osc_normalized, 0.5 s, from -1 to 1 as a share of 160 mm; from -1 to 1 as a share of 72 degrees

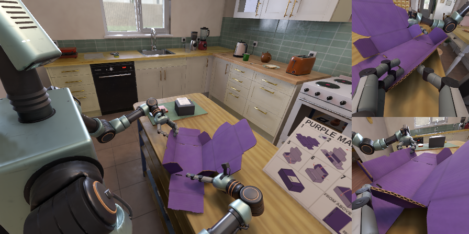R 530 -99 895, 5 96 -26, 100 -6 -6, 126, tips 0 -88 139, 12 74 146, -12 73 146. L 534 171 908, -3 -94 -35, -100 3 0, 30, tips 0 22 144, 12 -29 147, -12 -21 149. Base. Camera 114 -441 1473, 50 69 -52, 82 -58 3

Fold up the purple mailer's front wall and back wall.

[0.000, 0.000, 0.000, 0.000, 0.000, 0.000, -1.00, 0.000, 0.000, 0.000, 0.000, 0.000, 0.000, 0.000, 0.000, 0.000, 0.214, -0.026, 0.143, 0.041, 0.144, 0.156, -0.12, 0.000, 0.196, 0.007, 0.000, -0.130, -0.004, 0.000, -0.168, -0.025, 0.000, 0.000, 0.000]
